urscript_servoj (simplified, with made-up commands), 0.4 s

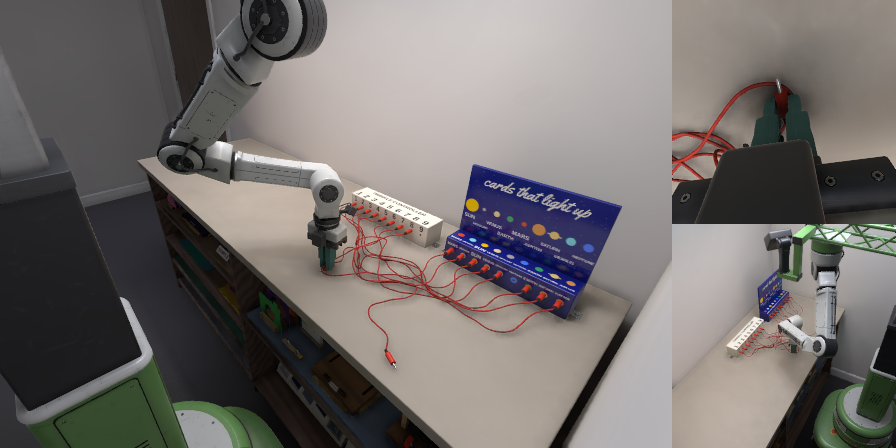R joints 59 -53 -34 125 -27 -78 135, 451 49 16, 0 0 -100, -24 97 0, 10. Torso joints 585. Base. Camera -31 -548 576, 57 66 -50, 76 -65 0
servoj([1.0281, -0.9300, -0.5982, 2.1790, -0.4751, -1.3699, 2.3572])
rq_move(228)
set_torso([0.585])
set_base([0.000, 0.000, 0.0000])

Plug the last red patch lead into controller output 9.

servoj([0.9507, -0.9218, -0.6391, 2.2768, -0.5003, -1.4747, 2.2283])
rq_move(255)
set_base([0.000, 0.000, 0.0001])
